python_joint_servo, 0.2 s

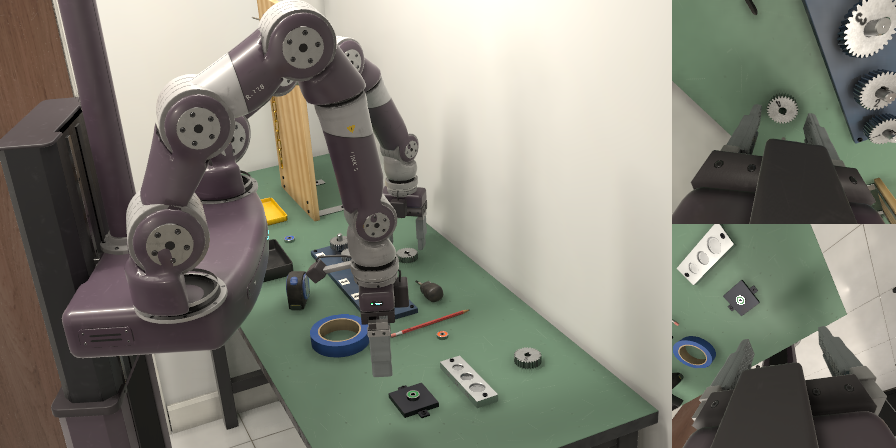R joints -15 23 26 122 0 9 15, 331 -114 177, 0 0 -100, 0 -100 0, 94. L joints 45 59 29 65 0 28 -152, 380 509 42, -1 0 -100, -96 29 1, 62. Torso joints 814. Base. Camera 374 -1259 933, -7 90 -43, 99 3 -10
right.servo_j([-0.268, 0.394, 0.455, 2.136, 0.002, 0.157, 0.266])
right.gripper.move(0.094)
left.servo_j([0.785, 1.032, 0.500, 1.129, -0.005, 0.487, -2.647])
left.gripper.move(0.062)
torso.move(0.814)
base.move(0.000, 0.000, 0.000)

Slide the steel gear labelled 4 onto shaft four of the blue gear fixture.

right.servo_j([-0.268, 0.394, 0.455, 2.136, 0.001, 0.157, 0.267])
left.servo_j([0.779, 1.082, 0.502, 1.098, 0.002, 0.459, -2.656])
